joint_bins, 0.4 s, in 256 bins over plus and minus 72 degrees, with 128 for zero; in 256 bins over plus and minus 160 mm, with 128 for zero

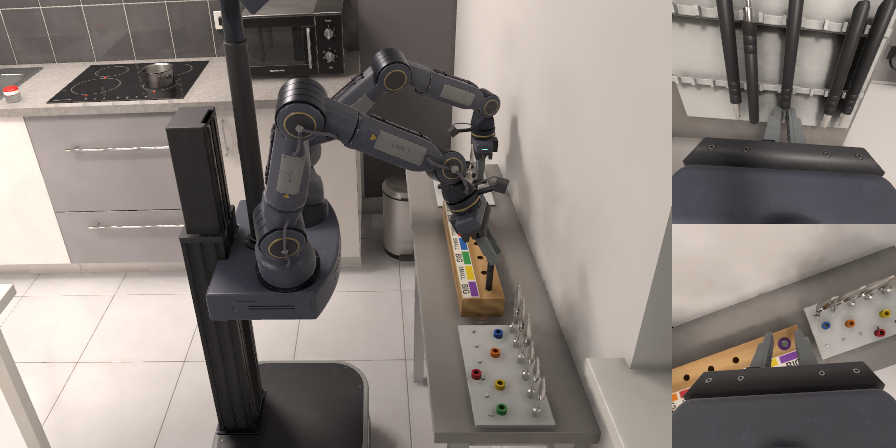R joints -14 15 -14 105 -38 36 37, 525 -281 143, 47 -13 -87, -26 -97 0, 30. L joints -14 52 -43 67 15 65 -20, 586 310 27, 0 0 -100, -1 100 0, 8. Torso joints 518. Base. Camera 288 -1411 916, -7 85 -52, 100 5 -5

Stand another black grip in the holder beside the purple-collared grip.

127 122 129 129 129 132 126 70 124 122 127 132 126 127 128 1 128 128 128 128
